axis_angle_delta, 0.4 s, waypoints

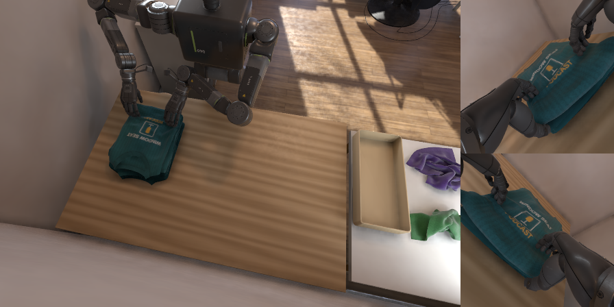R 292 -328 94, 7 1 -100, 98 21 8, 71, tips 15 3 124, 21 89 125, 4 90 125, -12 89 122, -27 89 109. L 305 -138 93, 20 -6 -98, -94 27 -21, 71, tips 15 -3 124, 21 -90 125, 4 -90 125, -13 -89 122, -27 -90 109. Base. Camera 840 287 1070, -39 -11 -92, -24 97 -1

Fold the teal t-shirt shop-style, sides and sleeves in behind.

right position: 0.0 0.0 -0.1; rotation: 0.47 0.87 0.13 0.5; gripper: 7.1; thumb: 0.0 0.0 0.0; index: -0.1 0.0 0.0; middle: 0.0 0.0 0.0; ring: 0.0 0.0 0.0; little: 0.0 0.2 -0.1
left position: -0.5 0.1 0.1; gripper: 7.1; thumb: 0.0 0.0 0.1; index: 0.0 0.0 0.0; middle: 0.0 -0.1 0.0; ring: 0.0 -0.1 0.0; little: 0.0 -0.2 0.0
base: -0.1 0.0 0.0
